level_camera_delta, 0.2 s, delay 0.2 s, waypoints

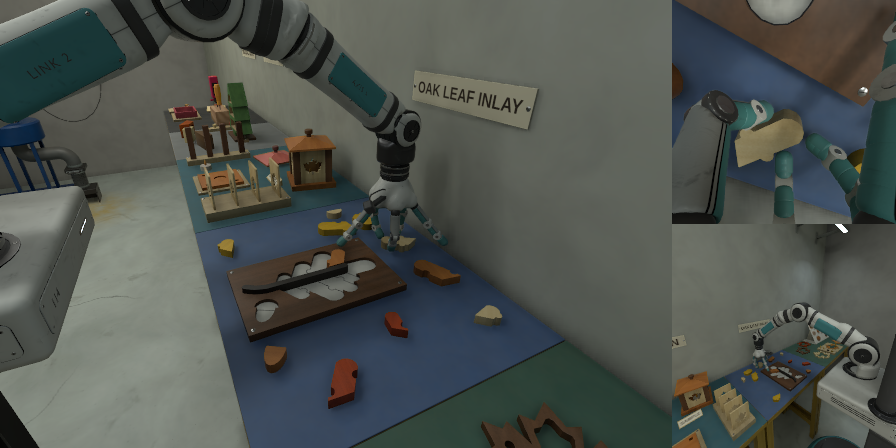R 120 419 699, 0 100 0, 0 0 100, 43, tips 0 -29 147, 111 -36 131, 17 24 147, -18 24 147, -111 -36 130. Base. Camera 439, 0 48 88, 100 1 0

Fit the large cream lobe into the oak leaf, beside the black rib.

R499501500500500500493t500505500i502499498m498496500r503496500l498499498 B500501500
